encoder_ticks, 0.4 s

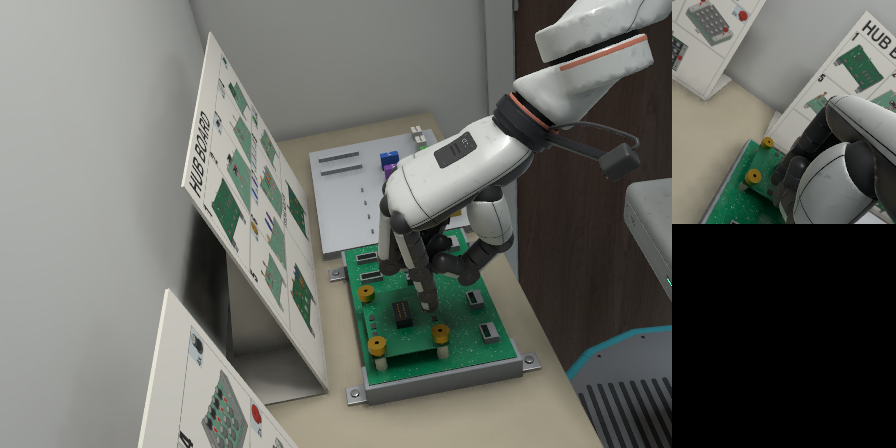R joints -38 -9 127 -57 34 58, 514 268 77, 15 2 -99, 98 12 15, 0, tips 29 63 119, 24 71 178, 8 61 109, -14 57 94, -31 55 84. Torso joints 393. Camera 528 809 561, 11 -82 -57, -99 -2 -17
1617,1949,3492,1403,2436,2713,0,29,63,119,24,71,178,8,61,109,-14,57,94,-31,55,84,393

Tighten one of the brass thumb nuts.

1617,1949,3492,1403,2436,2713,128,22,-11,177,33,141,179,8,140,178,-14,57,94,-30,56,84,393
